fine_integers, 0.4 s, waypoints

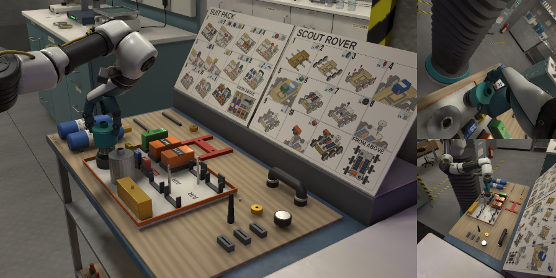R 338 -425 99, 0 -1 -100, -17 99 -1, 51, tips 15 15 124, 24 81 125, 6 81 125, -10 43 56, -22 42 50. Base. Camera -328 -1236 535, 73 54 -42, 59 -81 0
33821,-42522,9908,2676,-31287,144,5136,1522,1490,12424,2411,8149,12542,621,8105,12492,-1010,4276,5587,-2183,4197,5045,0,0,0

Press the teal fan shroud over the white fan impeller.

33900,-42490,9733,2665,-31184,170,3649,1814,5049,11407,2260,6191,12249,591,6248,12008,-1059,4227,5649,-2143,4198,5041,9,10,0
